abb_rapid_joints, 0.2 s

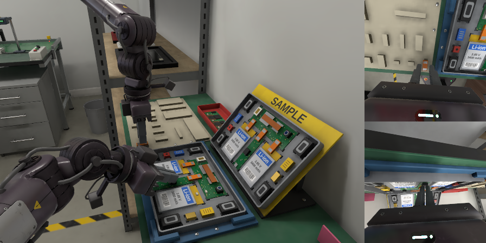R joints 14 19 -76 99 42 -46 23, 452 57 23, 77 25 -59, -30 95 1, 2. L joints 86 52 -115 106 -63 -10 -37, 412 239 29, 0 0 -100, 0 -100 0, 21. Torso joints 775. Base. Camera 358 -368 399, 24 85 -47, 96 -28 0
T_ROB_R: MoveAbsJ [14.3,19.3,-75.9,99.1,42.3,-46.5,22.9], vmax, fine, tool0;
T_ROB_R: g_MoveTo 2.5;
T_ROB_L: MoveAbsJ [86.0,51.8,-115.2,106.1,-63.3,-9.8,-37.3], vmax, fine, tool0;
T_ROB_L: g_MoveTo 20.8;
Set_torso [774.6];
Set_base [0.0,0.0,0.0];

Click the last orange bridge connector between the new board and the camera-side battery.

T_ROB_R: MoveAbsJ [14.0,19.1,-75.4,97.9,40.6,-47.3,23.8], vmax, fine, tool0;
T_ROB_R: g_MoveTo 6.2;
T_ROB_L: MoveAbsJ [84.8,51.1,-115.5,104.7,-62.1,-10.2,-37.9], vmax, fine, tool0;
Set_torso [773.8];
